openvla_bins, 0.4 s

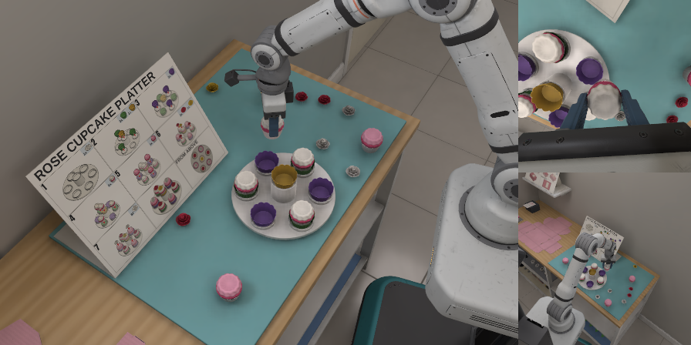R 31 -116 1265, 2 59 81, -9 -80 59, 47. Camera 1096, -1 -60 -80

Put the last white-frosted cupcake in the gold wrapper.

145 178 87 128 128 128 108
